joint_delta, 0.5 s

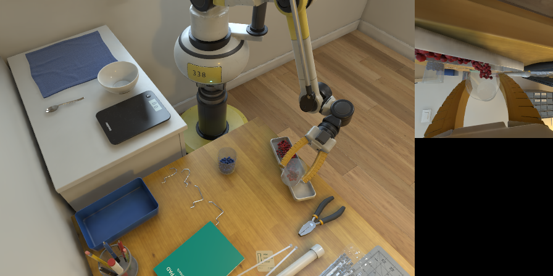R joints -56 73 153 -70 89 75, 578 377 54, 79 -51 -35, 45 86 -24, 60. Torso joints 95. Camera 1105 232 868, -60 -14 -79, -21 98 -2

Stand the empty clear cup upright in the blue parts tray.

R512528459467483503490
